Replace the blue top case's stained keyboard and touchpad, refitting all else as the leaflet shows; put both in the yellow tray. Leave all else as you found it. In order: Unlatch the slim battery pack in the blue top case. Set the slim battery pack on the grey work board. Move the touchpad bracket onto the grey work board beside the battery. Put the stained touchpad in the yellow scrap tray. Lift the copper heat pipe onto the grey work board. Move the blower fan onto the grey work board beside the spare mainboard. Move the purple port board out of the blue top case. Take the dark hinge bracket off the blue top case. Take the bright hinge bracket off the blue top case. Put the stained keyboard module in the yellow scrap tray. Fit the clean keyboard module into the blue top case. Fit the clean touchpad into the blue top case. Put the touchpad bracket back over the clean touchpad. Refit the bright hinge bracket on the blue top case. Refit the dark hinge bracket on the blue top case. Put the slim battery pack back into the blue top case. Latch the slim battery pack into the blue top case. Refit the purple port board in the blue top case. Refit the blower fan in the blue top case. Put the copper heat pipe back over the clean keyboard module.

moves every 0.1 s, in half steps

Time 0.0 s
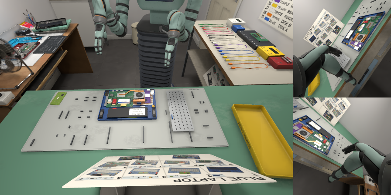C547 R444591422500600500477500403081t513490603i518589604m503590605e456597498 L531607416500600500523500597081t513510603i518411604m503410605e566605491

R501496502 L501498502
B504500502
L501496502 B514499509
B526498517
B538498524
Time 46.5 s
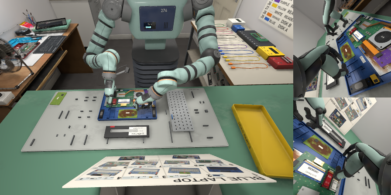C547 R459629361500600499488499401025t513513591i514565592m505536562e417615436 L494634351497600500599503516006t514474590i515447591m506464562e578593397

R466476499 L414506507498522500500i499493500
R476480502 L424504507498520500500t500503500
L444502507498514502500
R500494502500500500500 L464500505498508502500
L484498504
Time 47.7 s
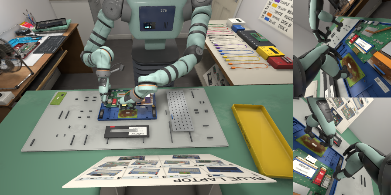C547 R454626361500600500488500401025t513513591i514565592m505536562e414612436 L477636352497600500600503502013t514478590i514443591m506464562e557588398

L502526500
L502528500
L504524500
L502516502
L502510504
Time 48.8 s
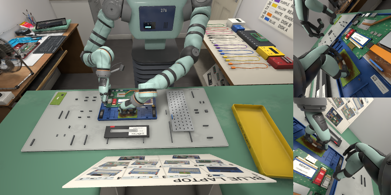C547 R454626361500600500488500401025t513513591i514565592m505536562e414612436 L477644352497600500600503502008t514476590i515446592m506464562e554590400

Lt500497500i500505500
Li500505500
Lt500498500i499500500
Lt500501499i500501499
Lt501498498i501504498m500500498
Lm500500497
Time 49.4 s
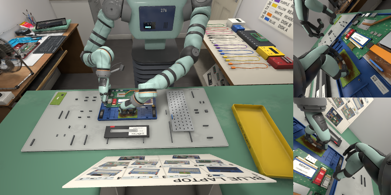C547 R454626361500600500488500401025t513513591i514565592m505536562e414612436 L477644352497600500600503502006t514475590i515448591m506464562e554590400

hold
Lm500500497
Lm500500497
L504500502
Lm500500497
hold
L504498502
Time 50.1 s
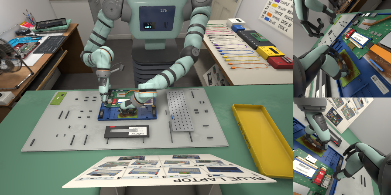C547 R454626361500600500488500401025t513513591i514565592m505536562e414612436 L477644352496600500600504502006t515475590i515448591m506463555e554590400

L504496502
L504494502
L504490502
hold
hold
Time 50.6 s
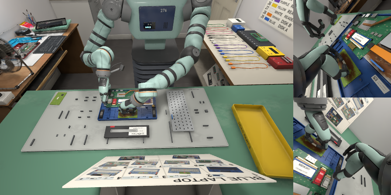C547 R454626361500600500488500401025t513513591i514565592m505536562e414612436 L477643352497600500600503502006t515474590i515448592m506464555e554590399

hold
hold
R502496502
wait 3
L502494502
L502490502
L504486504
L504482504
L502474504500500500500
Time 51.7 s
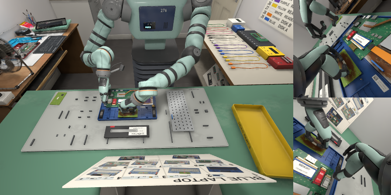C547 R455626361500600500488500401025t513513591i514565592m505536562e414612436 L477641352497600500600503502006t515475590i515448592m506464555e555590399

R504498502 L508464502500498500500
R516506506 L536462501500492500500
R532516511498502500500 L568466499500486500500
R548526513 L592478500500482500500t499498499m500499499
R556532515496500500500 L606490498502478500500
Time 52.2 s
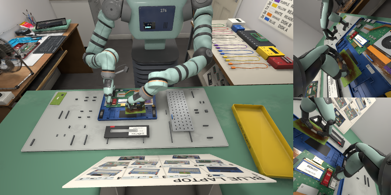C547 R459629362500600499487499401025t513513591i514565592m505536562e417615437 L487633351497600499599503510006t515475590i515448592m506463555e572591397

R546526513 L610496498502476500500
R532518511498502500500 L608498498502474500500
R516508506 L608500498502470500500
R506500504500500500500 L608500496500468500500
L608498496500468500500
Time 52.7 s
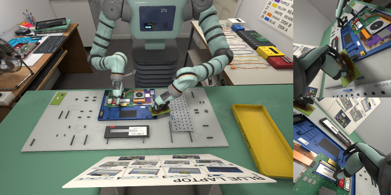C547 R468635364500600497486497401025t513513591i514565592m505536562e422619438 L519633349497600498592504538006t514475590i515449592m506463554e599595404

L608498498502466500500
L608500498502466500500
L606498496500466500500
L606498496500464498500
L606500498500464498500
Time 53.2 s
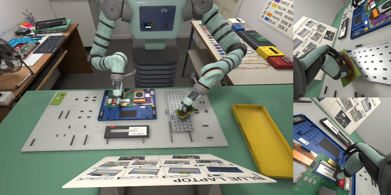C547 R468635364500600497487497401025t513513591i514565592m505536562e422619438 L546633348497600498577504563006t514475590i515449592m506463554e620594415

L606500498500464500500
L606498498500464500500t500499500i500503499m500500501
L606498498500464500500
L606498496500466498500t500497499i501505498
L606498496500466498500i501504498
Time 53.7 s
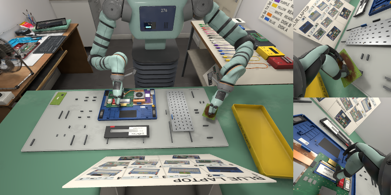C547 R468635364500600497487497401025t513513591i514565592m505536562e422619438 L579633346498600497548504587007t514475591i515449592m506463555e633589428

L604498498500468500500t500497499
L604498498500470500500i500503499m500500501
L606498498500472498500m500501502
L604498498500474498500
L602498498500476500500
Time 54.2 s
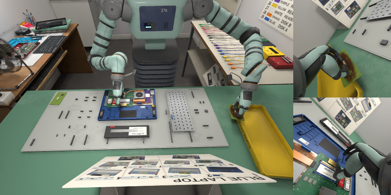C547 R468635364500600497487497401025t513513591i514565592m505536562e422619438 L609634345499600497522504597006t514475591i515449592m506463556e641583437

L594496498500480500500
L582496499500484498500t501496498i501504498
L560498499500488498500m500499499
L540496501500492498500i501505498
L518496500t500495498m500499498
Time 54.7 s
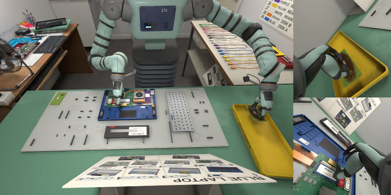C547 R468635364500600497487497401025t513513591i514565592m505536562e422619438 L629634344499600497508503600007t515475591i515449592m506463556e643580440

L504496502t500497499i501504499m500500499
L498496502m500501500
Li500503498m500501501
Lm500500502
hold
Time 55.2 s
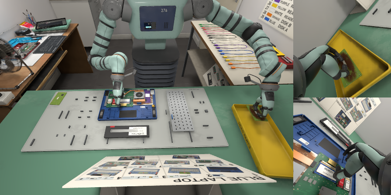C547 R468635364500600497487497401025t513513591i514565592m505536562e422619438 L629634344500600497508503600006t515475591i515450592m506463556e643580440

hold
hold
hold
R496498502 L496496502
R494498502 L494496502
hold
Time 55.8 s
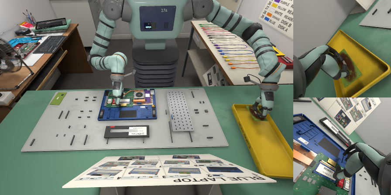C547 R468635364500600497487497401025t513513591i514565592m505536562e422618438 L629634344500600497508503600007t515475591i515449592m506463557e643580440

hold
hold
L496514498
L494532494500502500500
L496538496
L498536500
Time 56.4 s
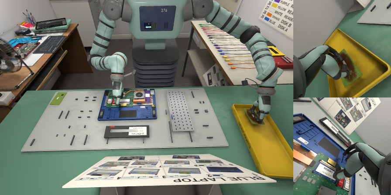C547 R468635364500600498487497401025t513513591i514565592m505536562e421618438 L628640342499600497509503600007t515475591i515449592m506463557e641584439

L498528502
L498518502
L500506502
Li500501500
hold
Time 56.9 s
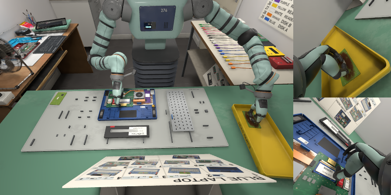C547 R467635364500600497487497401025t513513591i514565592m505536562e421618438 L628645342500600497509503600002t515472589i516452590m506463557e640586438

R500498500 Lt500499500i500501500
Li500501500
Lt500501501i500499501m500500501
Lt500505502i499494501m500500502
Lt500507501i499490501
Lt499507501i498490501m500500502
L498500502t499506501i499492501m500500504
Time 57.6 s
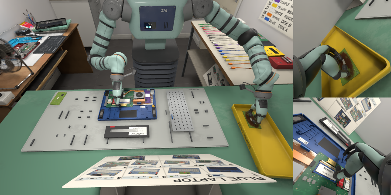C547 R468635364500600497487497401025t513513591i514565592m505536562e422618438 L628645342500600497509503600011t514478590i515445590m506463559e640586438

Lt500502501i499494502
Li499495502
hold
Li499500500
Lt500497499i500504499m500500499
R498498504 L498496502t500496499i501505499m500500497
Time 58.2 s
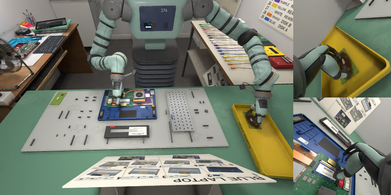C547 R468635364500600497487497401025t513513591i514565592m505536562e422618438 L628645342500600497509503600012t514478590i514442591m506463562e640586438

R498496516 L498480502
R497496530 L500458502m500500497
R497498550 L500440502t500503501i500498501m500501502
R497498564e487508542 L498432502
R497498562e487506540 L498440502
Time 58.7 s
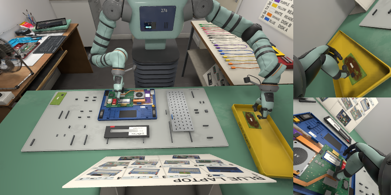C547 R467635375500600497487497401025t513513591i514565592m505536562e420620445 L628632342500600497509503600011t514478590i515443592m506464561e643580439

R497498556e491506538 L498456502
R497498544 L498476502
R499498530
R500500516
R498498506
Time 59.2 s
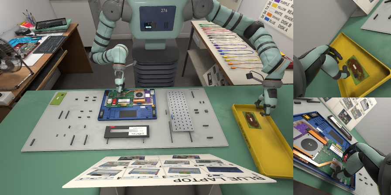C547 R467635384500600497487497401025t513513591i514565592m505536562e418621453 L628629343500600497509503600012t514478590i515443592m506464562e644577439

hold
hold
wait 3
R500514502
R500528502
R498528502
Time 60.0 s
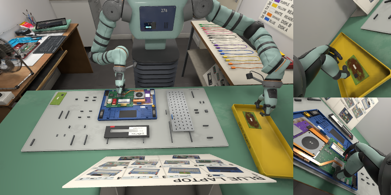C547 R467638384500600498487498401025t513513591i514565592m505536562e418621454 L628629343500600497509503600012t514478590i515443592m506464562e644577439

R498524502
R500518502
R500512502
hold
hold
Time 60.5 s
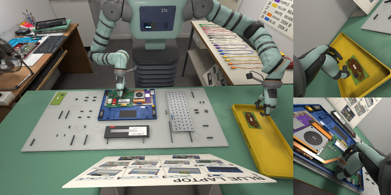C547 R467643384500600498487497401025t513513591i514565592m505536562e416621456 L628629343500600497509503600012t514478590i515443592m506464562e644577439

R498498502t500503500i500497500
Rt501505500i500495500
hold
Ri501495500
Rt500502500i500495500
Rt499498500i500498500
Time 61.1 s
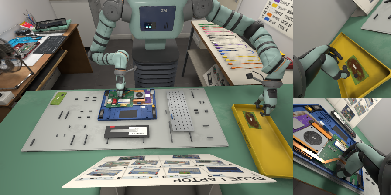C547 R467643384500600497487497401019t513517591i514559592m505536562e416621456 L628629343500600497509503600012t514478590i515443592m506464562e644577439

Rt500501499i501497498m500500498
hold
Rt501505499i501496499m500500497
hold
Rt500503500i500495499m500500498
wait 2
R498498500
R498494502
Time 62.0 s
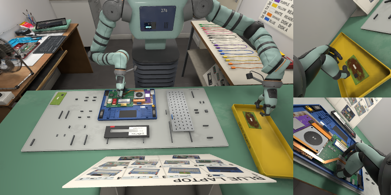C547 R467643384500600498487498401018t513518591i514559592m505536558e416621456 L628629343500600497509503600012t514478590i515443592m506464562e644577439

R498490502
R498484500
R496476500
R488470496e496494486
R466472477e476480482
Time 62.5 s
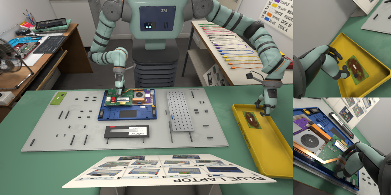C547 R466638383500600498487498401018t513517591i514559592m505536558e416620454 L628629343500600497509503600012t514478590i515443592m506464562e644577439

R443478461
R425486451
R417492445
R415494443
R417496445
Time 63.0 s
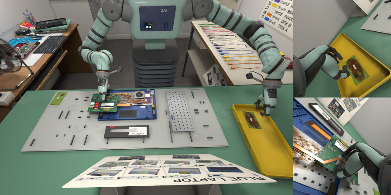C547 R447636369500600498487498401018t514517591i514559592m505536558e405610451 L628629342500600497509503600012t514478590i515443592m506464562e644577439

R417496445 L500496502
R415496445
R415496443
R417496443
R417496445
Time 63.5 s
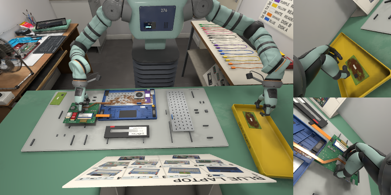C547 R426636355500600498487498401018t514517591i514559592m505536558e398602446 L628628342500600497509503600012t514478590i515443592m506464562e644577439

R417498447
R423502449
R435510455498500502500
R458520471
R480526490
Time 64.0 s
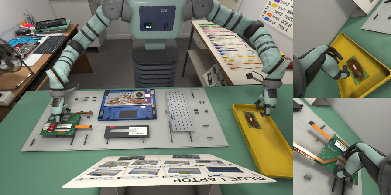C547 R405638340500600498487498401018t514517591i514559592m505536558e398598438 L628629342500600497509503600012t514478590i515443592m506464562e644577439

R494524500
R500516502
hold
hold
hold
hold
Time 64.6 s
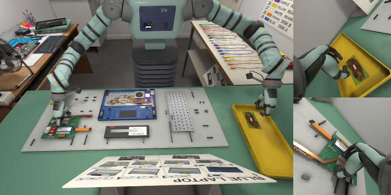C547 R404642340499600497487497401018t513518591i514559592m505536558e400599438 L628628343500600497509503600012t514478590i515443592m506464562e644577439

hold
R502498502
hold
R502498502
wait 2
Rt501502499i501496498
Rt500501500i500499500
Rt500499500i500501500
Rt500498500i500501500
Rt500497500i500502500
Rt500497500i500503500
Rt499496500i499506500m500500501
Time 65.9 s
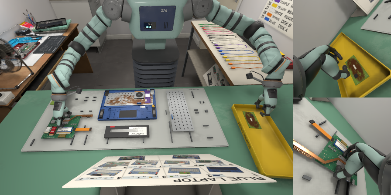C547 R404643340499600497487497401022t513515591i514562592m505536558e400599438 L628629342500600497509503600012t514478590i515443592m506464562e644577439

Rt500498500m500500502
Ri499503499m500500503
Ri500500499
Rm500500502
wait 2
R500474502
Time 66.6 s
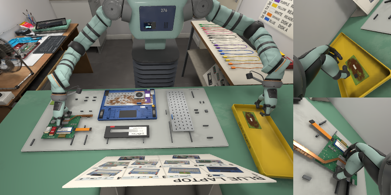C547 R404642340499600497487497401025t513513591i513565591m505536562e400599438 L628629342500600497509503600012t514478590i515443592m506464562e644577439

R500452502
R500444502
R500448502
R500468502
hold
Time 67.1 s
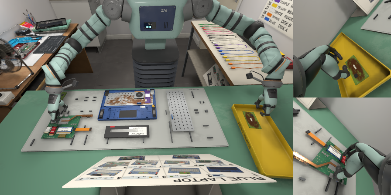C547 R404631340499600497487497401025t513513591i513565591m505536562e397595437 L628629343500600497509503600012t514478590i515443592m506464562e644577439

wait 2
R500496502t500500501i500501502m500500501
Rt501497506i500506508m499501510
Rt502489512i502515513m499508527
Rt501481512i503518510m498532539
Rt500480507i504513505m499550532
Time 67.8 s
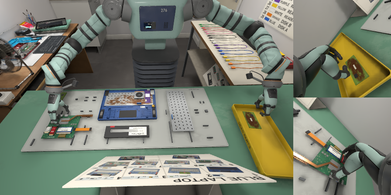C547 R404631340499600497487497401047t515503602i514581604m504544590e397595437 L628628342500600497509503600012t514478590i515443592m506464562e644577439

Rt499488501i502506501m499545515
Rt498494499i502504500
hold
hold
R516498510500498500500t500509501i500495501m500494500
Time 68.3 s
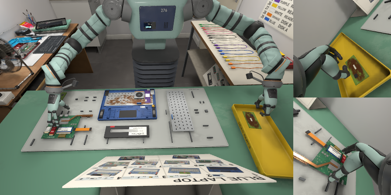C547 R404631340499600497487497401081t513490603i518587605m503589605e397595437 L628628342500600497509503600012t514478590i515443592m506464562e644577439

R538498521t500511501m500489500
R561498533500498500500t500508501i500497500m500495500
R583498543500496500500t500504500i500501499m500495500
R597498552500496498500i500503498
R605500556502494498500
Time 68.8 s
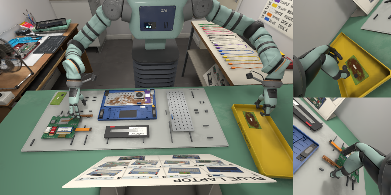C547 R426631351499600497490497401066t513500605i517579607m503579605e397599442 L628628343500600497509503600012t514478590i515443592m506464562e644577439

R611498558502494500500t500504500i500505499
R611500558502494500500t499500500i501506498
R611500558502492498500t500499500i501503498
R611498558502492498500i500501499
R611498558502492498500i500501499
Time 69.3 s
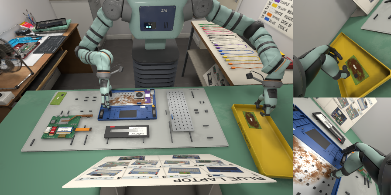C547 R457632366500600498496498400066t513501605i517580607m503579605e405607442 L628629342500600497509503600012t514478590i515443592m506464562e644577439

R611500558502492498500i500502499
R609500556502494500500i500503498
R605498554502494500500t500503500i500506498m500499500
R591498548t500509500i500502499m500497500
R575498541502496500500t500515500i500497500m500494500
